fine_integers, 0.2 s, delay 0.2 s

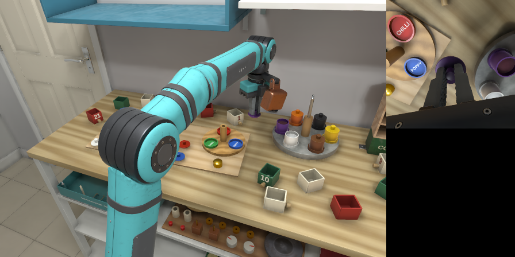R 705 -373 127, 0 1 -100, 51 -86 -1, 13. Camera -154 -244 641, 82 10 -57, 8 -100 -6
70468,-37308,12713,-30235,-8279,37,1306

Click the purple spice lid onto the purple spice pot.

72020,-47840,11350,-30630,-6957,-25,2
